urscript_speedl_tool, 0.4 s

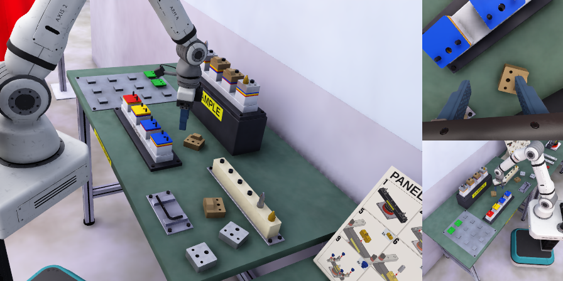R -8 585 1024, 0 100 0, 6 0 100, 59. Base. Camera 691, 7 53 84, 99 -13 0

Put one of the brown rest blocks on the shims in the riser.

speedl(in_tool([-0.072, 0.081, 0.095, 0.02, -0.01, 0.72]), a=5)
rq_move(118)
set_base([0.000, 0.000, 0.000])
